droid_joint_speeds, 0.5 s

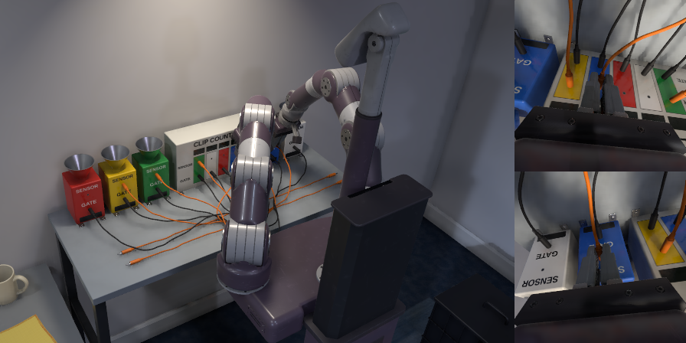R joints 11 24 25 84 12 24 -21, 570 -267 911, 40 1 -92, 0 100 1, 9. L joints -36 48 8 64 -20 44 49, 568 -120 911, 40 1 -92, -1 100 0, 9. Torso joints 627. Base. Camera -716 739 1907, 67 -48 -57, -55 -83 7

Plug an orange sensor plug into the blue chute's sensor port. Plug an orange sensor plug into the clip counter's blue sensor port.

[-0.02, 0.11, -0.06, -0.13, -0.05, 0.07, 0.06, 1.00, 0.04, 0.11, -0.06, -0.14, 0.06, 0.06, -0.10, 1.00, 0.000, 0.000, 0.000, 0.000]
